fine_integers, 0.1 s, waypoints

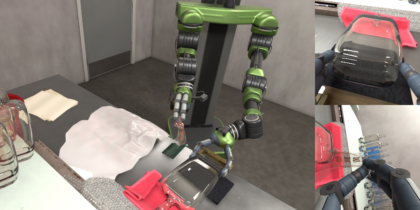R 763 -398 965, 95 -31 -7, 2 -15 99, 0, tips 0 -5 146, 12 1 147, -12 5 148. L 819 -286 806, 69 -63 -35, -67 -74 0, 103, tips 0 60 146, 12 -59 147, -12 -60 147. Camera 1350 -570 1403, -83 13 -55, 11 99 7
76260,-39849,96537,14841,9286,10497,0,0,-467,14599,1151,132,14699,-1151,490,14792,81948,-28645,80552,21372,-8260,14730,10269,0,6035,14598,1152,-5886,14691,-1151,-6002,14675

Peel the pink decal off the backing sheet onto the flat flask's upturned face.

79010,-35060,95659,13674,11905,12739,0,0,1056,13830,1151,-1012,14140,-1151,-879,14151,81969,-28678,80531,21394,-8240,14744,8856,0,5100,14675,1151,-5296,14849,-1151,-5006,14833
